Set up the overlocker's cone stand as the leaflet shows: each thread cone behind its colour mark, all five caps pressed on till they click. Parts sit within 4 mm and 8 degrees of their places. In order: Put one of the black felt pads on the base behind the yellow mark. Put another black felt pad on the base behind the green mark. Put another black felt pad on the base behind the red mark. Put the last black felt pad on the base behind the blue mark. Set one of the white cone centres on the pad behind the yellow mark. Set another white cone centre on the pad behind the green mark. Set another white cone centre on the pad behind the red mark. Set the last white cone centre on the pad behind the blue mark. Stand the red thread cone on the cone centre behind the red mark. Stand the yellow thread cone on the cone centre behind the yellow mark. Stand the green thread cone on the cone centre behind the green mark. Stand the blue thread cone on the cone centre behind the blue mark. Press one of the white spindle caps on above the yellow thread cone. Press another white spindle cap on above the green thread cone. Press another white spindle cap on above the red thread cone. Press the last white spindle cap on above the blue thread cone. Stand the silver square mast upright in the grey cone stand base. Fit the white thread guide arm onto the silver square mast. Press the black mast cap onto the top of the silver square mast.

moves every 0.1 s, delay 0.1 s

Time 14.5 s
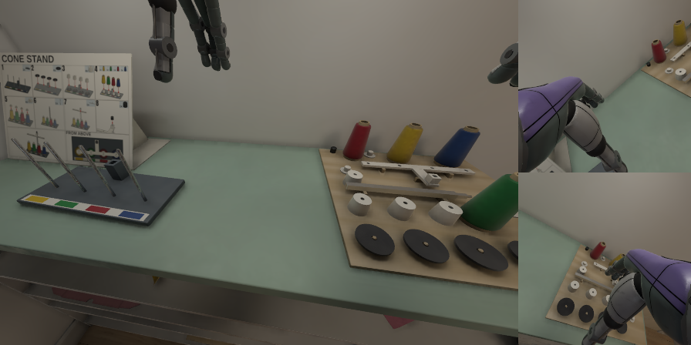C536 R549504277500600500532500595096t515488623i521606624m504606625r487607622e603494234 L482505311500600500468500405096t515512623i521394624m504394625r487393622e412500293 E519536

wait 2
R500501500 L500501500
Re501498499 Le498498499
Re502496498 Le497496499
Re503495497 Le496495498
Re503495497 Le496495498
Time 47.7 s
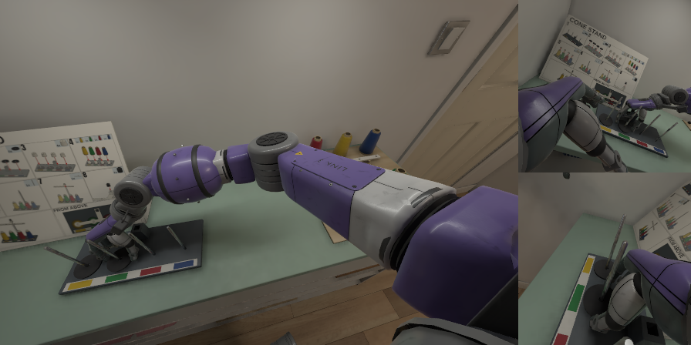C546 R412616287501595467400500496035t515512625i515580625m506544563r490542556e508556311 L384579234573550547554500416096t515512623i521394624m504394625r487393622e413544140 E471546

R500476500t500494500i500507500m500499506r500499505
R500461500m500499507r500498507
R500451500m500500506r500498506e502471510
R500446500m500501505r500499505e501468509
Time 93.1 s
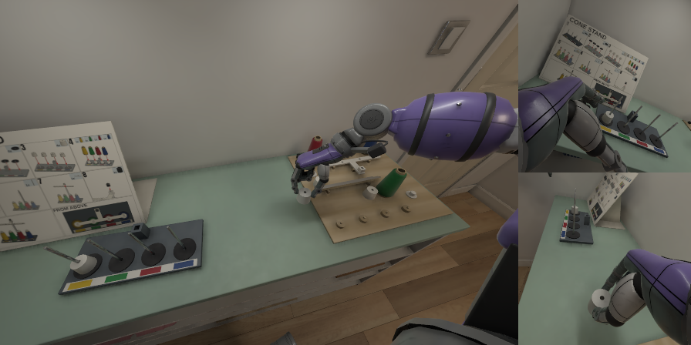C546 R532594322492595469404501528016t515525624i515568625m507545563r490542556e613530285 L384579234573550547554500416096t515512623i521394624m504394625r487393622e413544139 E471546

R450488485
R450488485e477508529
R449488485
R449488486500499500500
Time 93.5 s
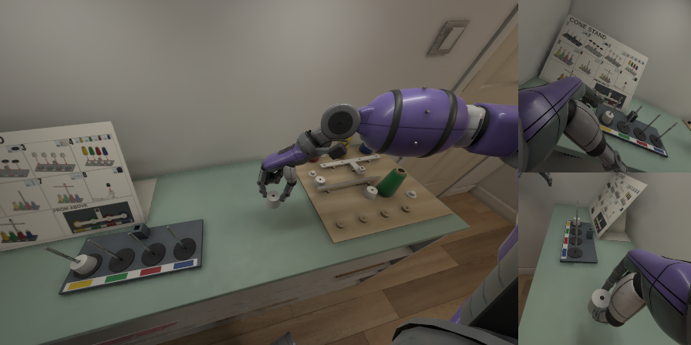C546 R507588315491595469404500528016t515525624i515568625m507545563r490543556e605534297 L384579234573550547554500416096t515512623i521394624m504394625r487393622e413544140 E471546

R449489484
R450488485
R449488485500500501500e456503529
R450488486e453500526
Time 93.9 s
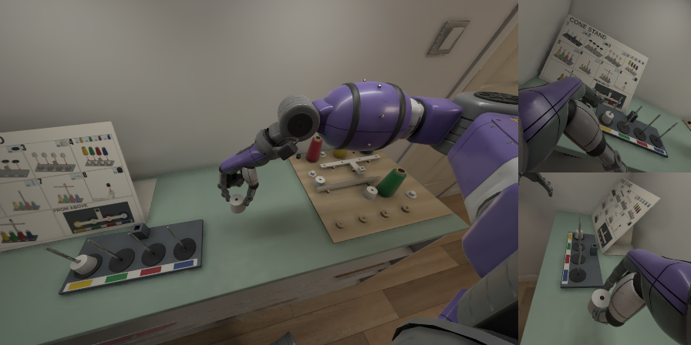C546 R485583308492595468404501527016t515525624i515568625m507545563r490543556e589538311 L384579234573550547554500416096t515512623i521394624m504394625r487393622e413544140 E471546

R449488485e450499523
R449488485e448500519
R450489485e447498515
R450488485e447496511
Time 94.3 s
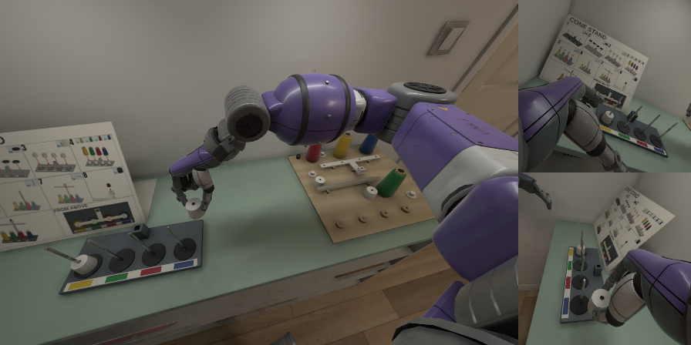C546 R462578302492594468404501527016t515525624i515568625m507545563r490543556e567538321 L384579234573550547554500416096t515512623i521394624m504394625r487393622e413544140 E471546

R451488486e448494507
R448488485500499501500
R448490485
R449492485
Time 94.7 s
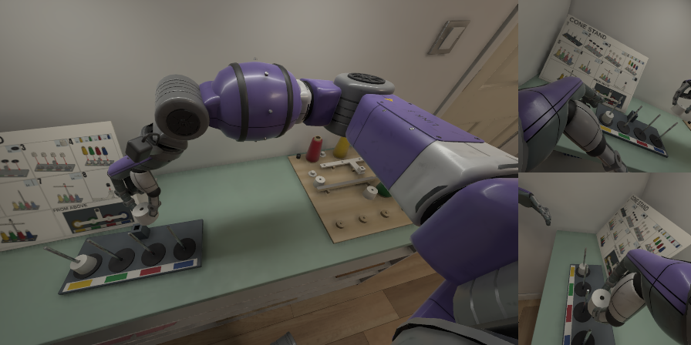C546 R443574296492594468403501526016t515525624i515568625m507545563r490543556e543535325 L384579234573550547554500416096t515512623i521394624m504394625r487393622e413544139 E471546

R450496485
R451503486e452498487
R454510487e456501485
R468517491
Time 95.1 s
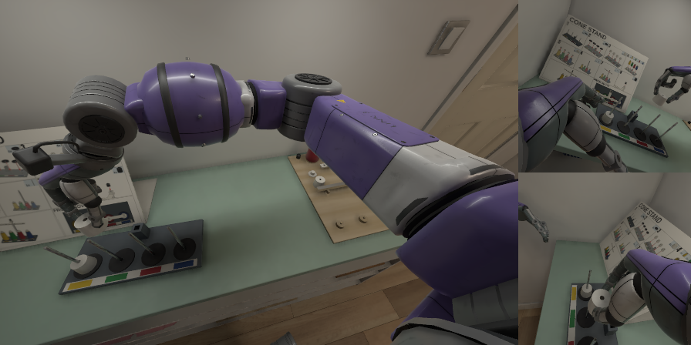C546 R418573289492594468403501525016t515525624i515568625m507545563r490543556e520534321 L384579234573550547554500416096t515512623i521394624m504394625r487393622e413544140 E471546

R484520496
R496513500
R500505501
Rt500510498i502489497
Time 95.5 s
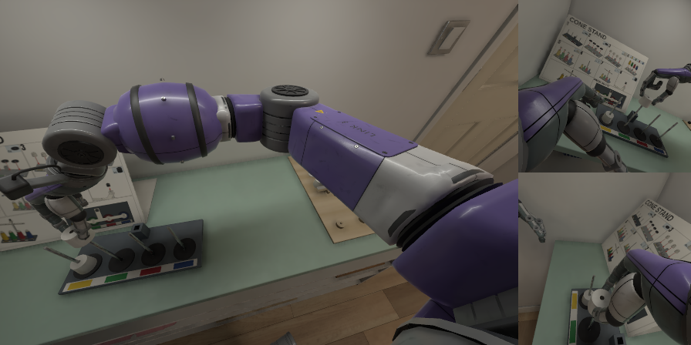C546 R412579287492594468403500526016t515525624i515568625m507545563r490543556e512537317 L384579234573550547554500416096t515512623i521394624m504394625r487393622e413544139 E471546

hold
hold
R500503500
R501507500
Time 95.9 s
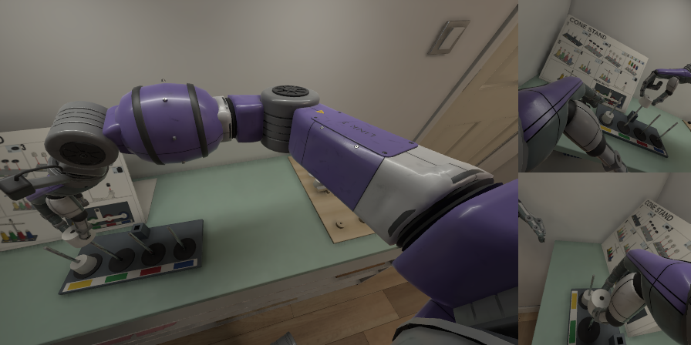C546 R412579287491594468403500526017t515524624i516567625m507545563r490543556e512538317 L384579234573550547554500416096t515512623i521394624m504394625r487393622e413544139 E471546

R501516500
R500527500
R500540500e501519497
R500549500
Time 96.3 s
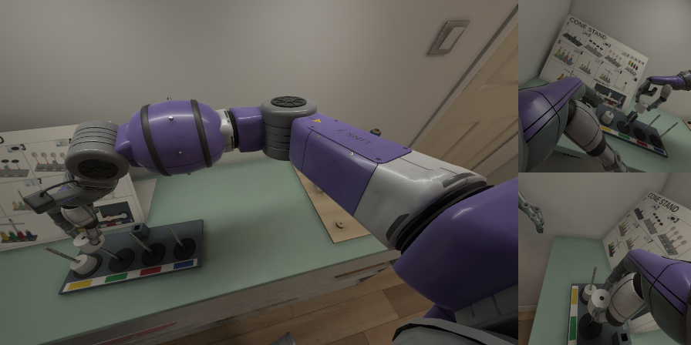C546 R412588287492594468403500526017t515524624i516567625m507545563r490543556e513542317 L384579234573550547554500416096t515512623i521394624m504394625r487393622e413544139 E471546

R500548500
R500540500
R500530500
R500520500
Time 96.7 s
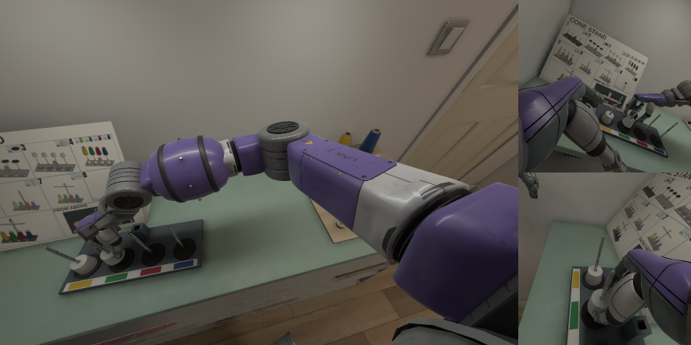C546 R412607287492594468403500526017t515524624i516567625m507545563r490543556e513552314 L384579234573550547554500416096t515512623i521394624m504394625r487393622e413544139 E471546

R500512500
hold
hold
hold
R500500500500499500500t500506499i500495499
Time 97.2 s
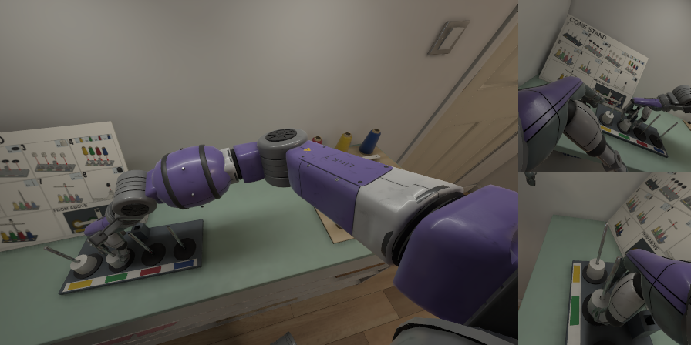C546 R412611287491594468403500526017t515524624i516567625m507545563r490543556e513556313 L384579234573550547554500416096t515512623i521394624m504394625r487393622e413544140 E471546

R500500500500498500500t501500500i500499500
R500499500500498500500t500499500i500501500
R500499500500498500500t500498500i501501500
R500500500500498500500t500498500i501502500
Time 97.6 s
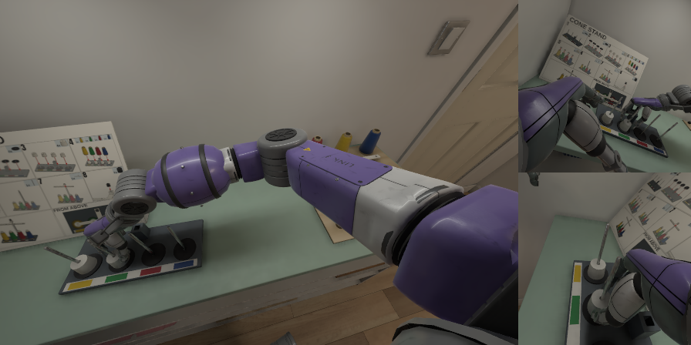C546 R412611287492595468403500523019t515522625i515569625m507545563r490543556e512555313 L384579234573550547554500416096t515512623i521394624m504394625r487393622e413544140 E471546

R500498500500498500500t500497500i500503500
R500488500t500493500i500508500m500499504r500499504e499490503
R500475500t500490500i499512500m500498507r500499505e500483506
R500460500m500499507r500499505e500478507
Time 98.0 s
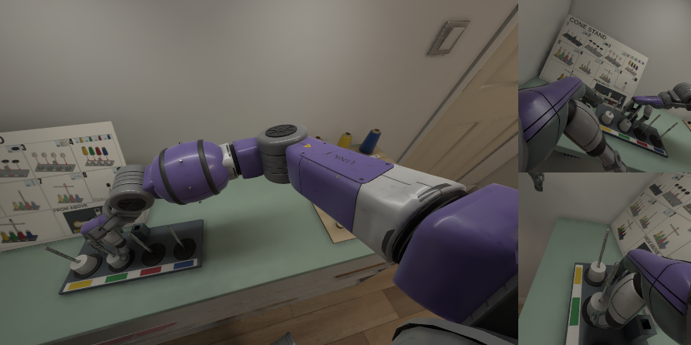C546 R412607287493595468402500521027t515517625i516575625m507544566r490542558e512554314 L384579234573550547554500416096t515512623i521394624m504394625r487393622e413544140 E471546

R500450500m499500506r500499505e500473507
R500444500m499501504r500499505e499470506
R503447501500501499500r500499504e502471506
R517462508e516479510
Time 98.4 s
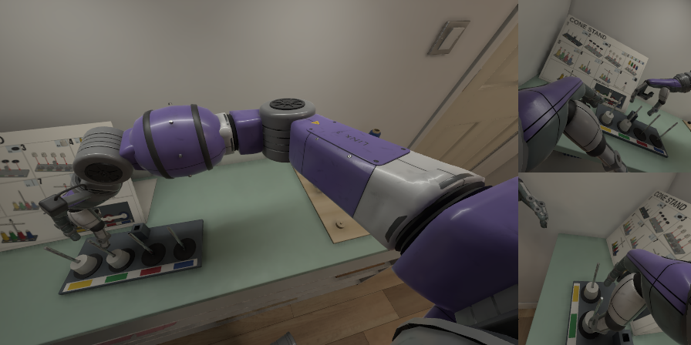C546 R412586287493595468402500521037t515511625i515582625m506544573r490541565e512543317 L384579234573550547554500416096t515512623i521394624m504394625r487393622e413544140 E471546

R533479515500501500500m500500501e533489514
R545495520499500500500e545498515
R550503523499498500500
R550507523500497500500
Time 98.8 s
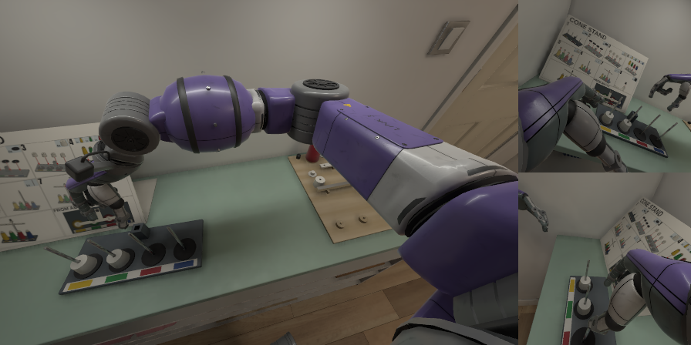C546 R427578294492595468403500522037t515511625i515582625m506544574r490540566e525537322 L384579234573550547554500416096t515512623i521394624m504394625r487393622e413544139 E471546

R549508522500497499500
R549509522500496499500
R551510524499496500500e552502498
R552510524499497500500
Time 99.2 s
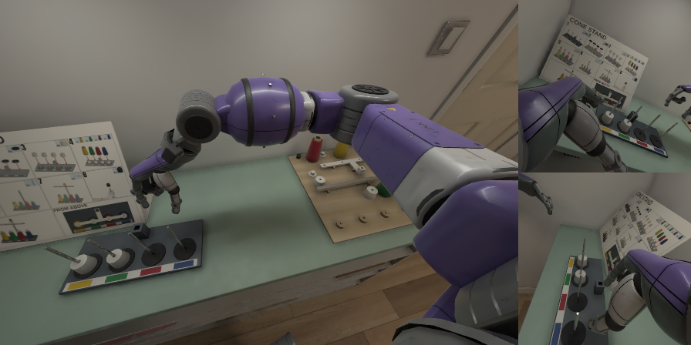C546 R449581303494595468402499518037t515511625i515582625m506544574r490540566e547540324 L384579234573550547554500416096t515512623i521394624m504394625r487393622e413544140 E471546

R550509523500497499500
R549509523500496499500
R550509523500496499500
R550509523500497499500
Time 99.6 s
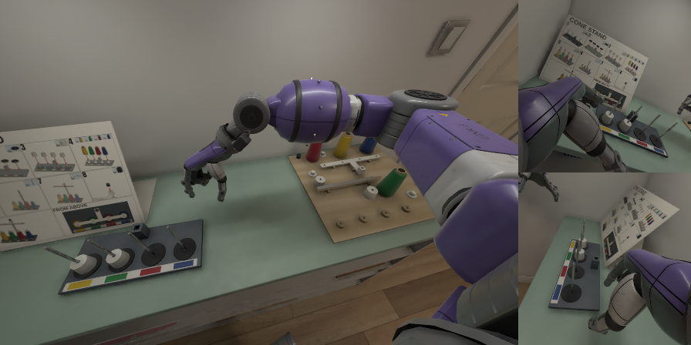C546 R471585313495595468401499513037t515511625i515582625m506544574r490540566e569541320 L384579234573550547554500416096t515512623i521394624m504394625r487393622e413544139 E471546

R550509523500497499500e537497483
R549509522499497500500e532495483
R550509523499497500500
R551509523500496499500
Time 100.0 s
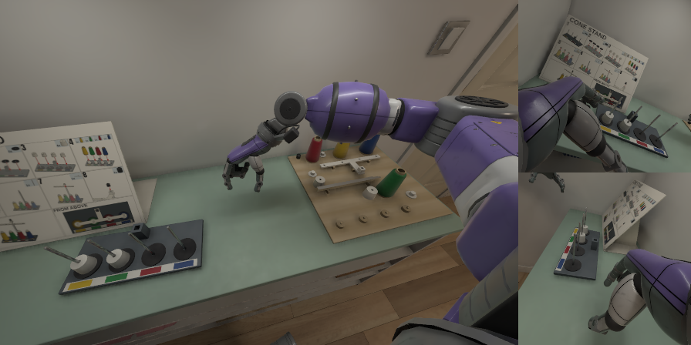C546 R493589323497594467400499509037t515511625i515582625m506544574r490540566e585540313 L384579234573550547554500416096t515512623i521394624m504394625r487393622e413544140 E471546

R550509523500496499500
R550508523500497500500
R549508523500497500500
R550509523500496499500
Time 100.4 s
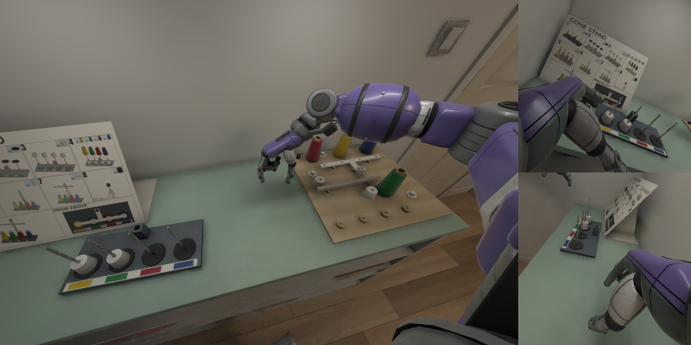C546 R515593333498595467400499504037t515511625i515582625m506544574r490540566e596539306 L384579234573550547554500416096t515512623i521394624m504394625r487393622e413544140 E471546

R550510523500496499500
R549510523500497499500
R549511522500497499500
R547514521500497500500e499500501
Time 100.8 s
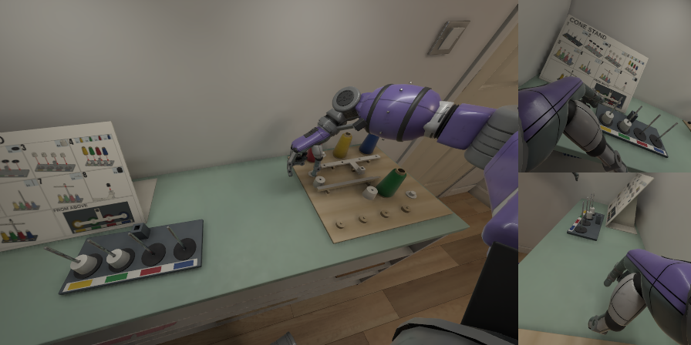C546 R537597343500594467400500499037t515511625i515582625m506544574r490540566e600539302 L384579234573550547554500416096t515512623i521394624m504394625r487393622e413544140 E471546

R545517521501497500500
R532518516501498499500
R519518509500498499500
R508511504
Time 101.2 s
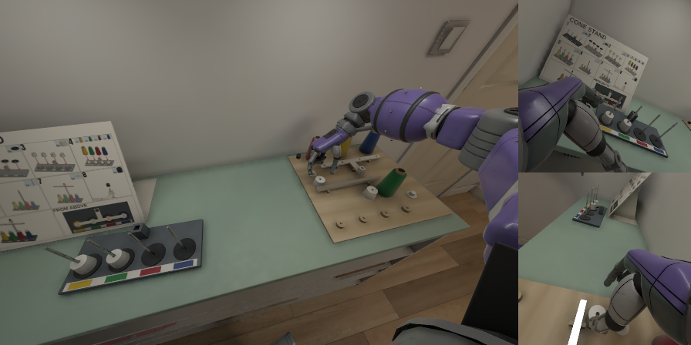C546 R553604350501595468400499496037t515511625i515582625m506544574r490540566e598540303 L384579234573550547554500416096t515512623i521394624m504394625r487393622e413544139 E471546

hold
hold
hold
R500509500t500505500i500495500
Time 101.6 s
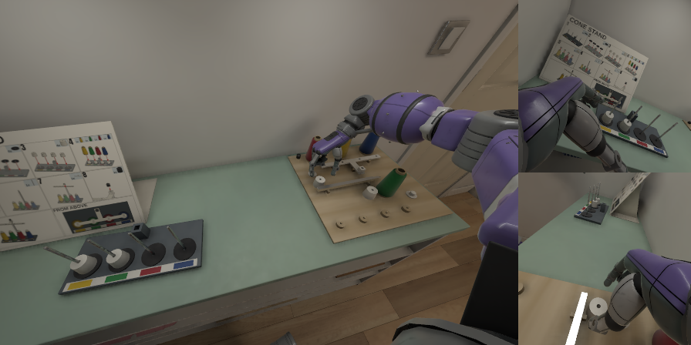C546 R555606351501595467400500495037t515511625i515582625m506544574r490540566e597541304 L384579234573550547554500416096t515512623i521394624m504394625r487393622e413544139 E471546

R500518500
R500520500i500495500
R500516500t500504500i500495500
R500509500i500495500
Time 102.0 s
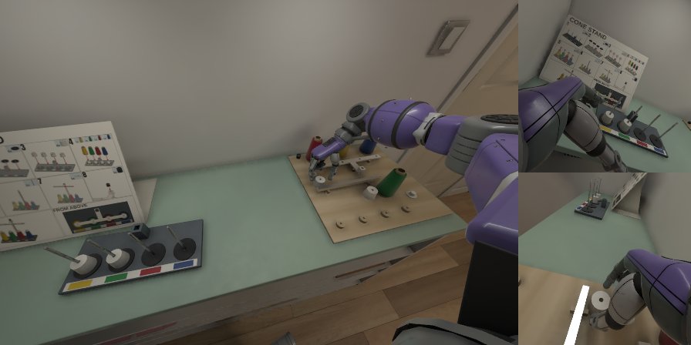C546 R555612351502595467400500494030t515515625i515577625m506544574r490540566e596544305 L384579234573550547554500416096t515512623i521394624m504394625r487393622e413544139 E471546

Rt500504500i500495500
Rt500504500i500495500
Rt500505500i500495500
Rt500505500i500495500
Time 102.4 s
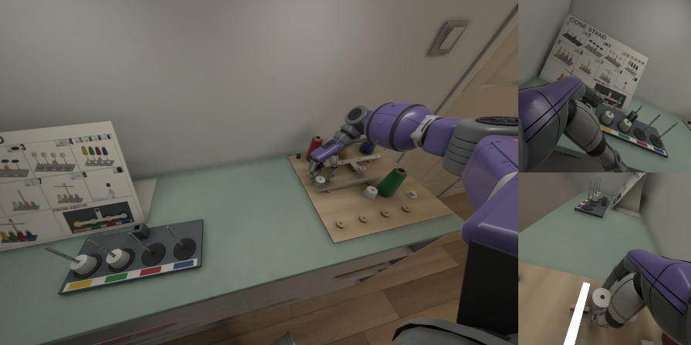C546 R555614351502595468400500495022t516520625i515571626m506544574r490540566e595545305 L384579234573550547554500416096t515512623i521394624m504394625r487393622e413544139 E471546

Rt500505500i500494500
Rt499505500i499499500
Rt499504499i500495499
R500499500t500507498i501491497m500500498r500500498
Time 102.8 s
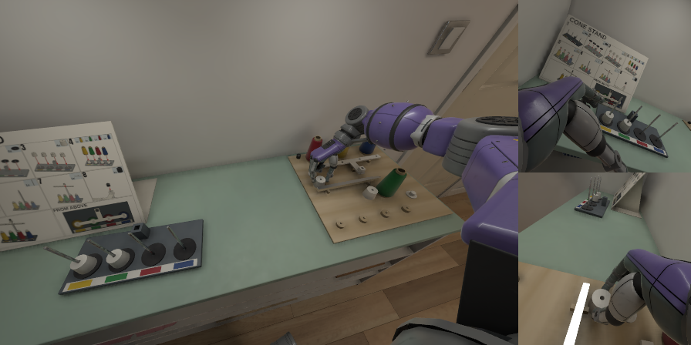C546 R555614351502595468400500495018t515524625i515569626m506544574r490540566e595545305 L384579234573550547554500416096t515512623i521394624m504394625r487393622e413544139 E471546

R500491500t501511497i502486496m500500497r500500497
R499480499i502488497m500500497r500500497
R494467497500501499500t502513497m500500497r500500497
R486462493m500500497r500500497
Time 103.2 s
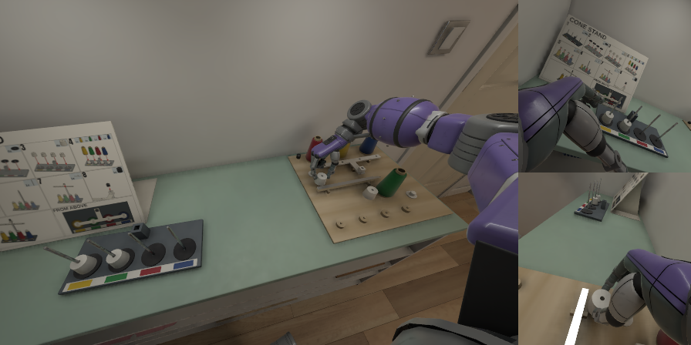C546 R555609351502595468400500495016t515524624i515567625m506544571r490540563e597543304 L384579234573550547554500416096t515512623i521394624m504394625r487393622e413544139 E471546

R472468486500502500500m500500497r500500497
R459478480
R453485476499502501500t501511498i501488497m500500497r500501497e502493499
R450488475499503501500
